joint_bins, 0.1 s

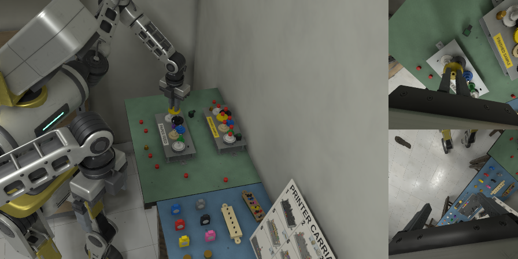R joints 133 37 -102 102 -54 97 -117, 379 -140 437, 0 0 -100, 0 100 0, 110. L joints 56 118 -95 117 88 -51 -98, 170 520 110, 0 0 -100, 99 -12 0, 13. Torso joints 479. Base. Camera 733 -484 1129, -30 64 -70, 88 47 5

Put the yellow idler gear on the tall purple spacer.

128 128 128 128 128 128 128 255 127 123 130 132 122 126 137 21 128 128 128 128
